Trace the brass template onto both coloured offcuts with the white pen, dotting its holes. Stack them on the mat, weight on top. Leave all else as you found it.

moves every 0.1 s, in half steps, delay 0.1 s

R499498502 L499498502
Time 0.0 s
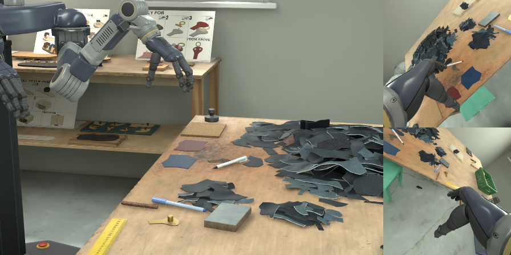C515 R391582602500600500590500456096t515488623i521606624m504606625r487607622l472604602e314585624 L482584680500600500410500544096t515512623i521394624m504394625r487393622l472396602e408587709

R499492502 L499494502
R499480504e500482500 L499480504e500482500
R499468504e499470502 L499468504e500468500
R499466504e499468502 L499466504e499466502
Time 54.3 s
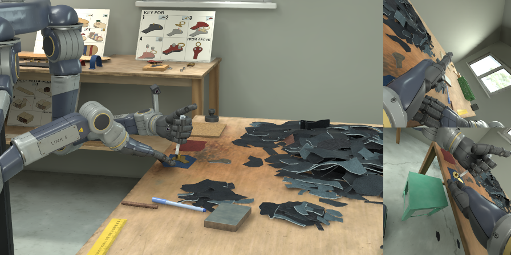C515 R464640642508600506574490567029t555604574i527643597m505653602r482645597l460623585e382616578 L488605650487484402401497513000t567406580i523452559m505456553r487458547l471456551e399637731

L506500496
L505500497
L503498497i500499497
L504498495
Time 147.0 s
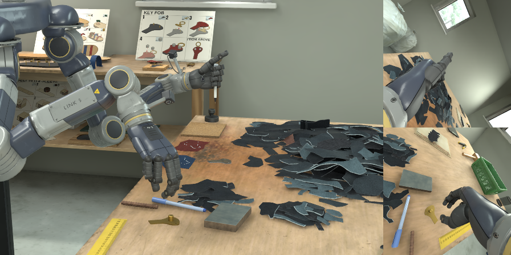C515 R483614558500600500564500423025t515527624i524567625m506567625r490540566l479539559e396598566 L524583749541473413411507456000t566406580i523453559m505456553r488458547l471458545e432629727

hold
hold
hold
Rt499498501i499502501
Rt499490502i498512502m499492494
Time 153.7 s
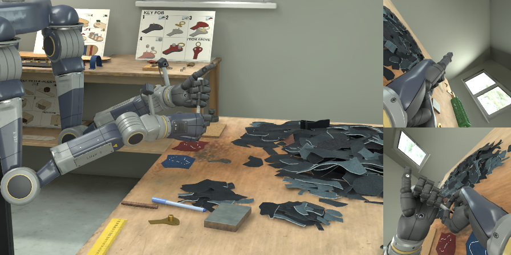C515 R505603671534509594594500466000t518536605i519553607m506544571r490540563l479539557e395632610 L503578655503472404400507495000t567406580i523453559m505456553r488458547l471458545e410635719

Rm500500497r500500497
Rm500500497r500500497l500500498
hold
Rm500500497r500501497l500501498 Li500500501m500499500r500500501l500500502
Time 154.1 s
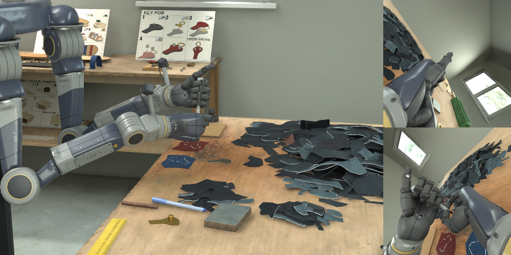C515 R505603671534509594594500466000t518536605i519553607m506544567r491540559l479539554e395632610 L503578655503472404400507495000t567406580i523453559m505456553r488458547l471458545e410635719

Li500499512m500500517r500501517l501502513
Rm500500497 Li499492527m500489537r500491538l500495527
Rm500501498r499501499l500501499 Li500486529m500481541r500483542l500490529
Li499485522r500482528l499488519
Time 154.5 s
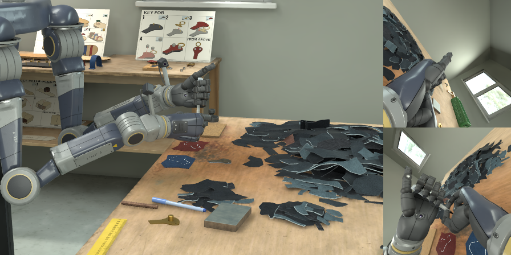C515 R505603671534509594594500466000t518536605i519553607m506544564r490541557l479540552e395632610 L503578655503473404400507495000t565405580i523448583m505450585r488454580l471456569e410635719

Li499493508m500488510r500488512l500493509
Rm500501499r500501499l500501499 Li500496503m500495503l499496505
hold
L504500506l500498502
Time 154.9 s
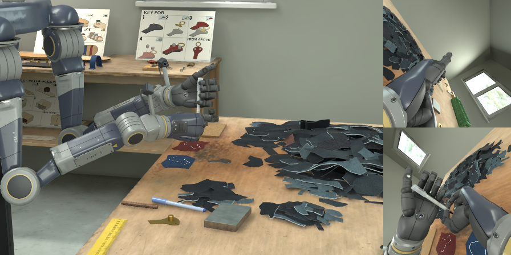C515 R505603671534509594594500466000t518536605i519553607m506545563r490542556l478542551e395632610 L503578655503472404400507495000t564404580i522439592m505437597r488442592l470448579e410635719

L516502516
L529504528
L536506537
L538506540e525492481
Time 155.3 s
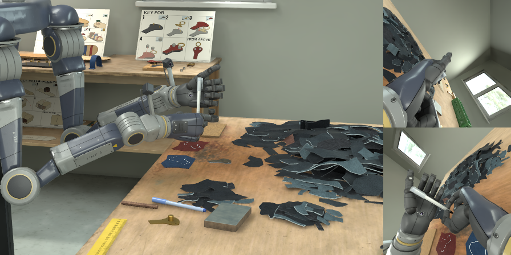C515 R505603671534509594594500466000t518536605i519553607m506546563r490542556l478542551e395632610 L508579660503472404400507495000t564404580i522438592m505437597r488442592l470447580e413634717

L533504534
R498500499497502503500 L524502535
R502504494489504509500 L517500544
R505508491478506516500 L514498559503500499500
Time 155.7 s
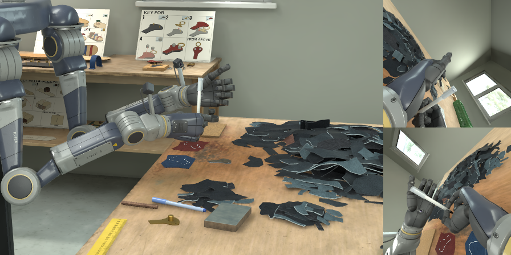C515 R505604671535511593594501465000t518536605i519553607m506546563r490542556l478542551e395632611 L514580667503472404400507495000t564404580i522438592m505437597r488442592l470447580e416633715

R507508485470508522500e538484481 L515500576
R510510482462512527500e555474474 L511506582513502498500
R514514477454514531500e570464472 L502514577535502497500
R516516476451516533500e582454474 L493520565550504495500
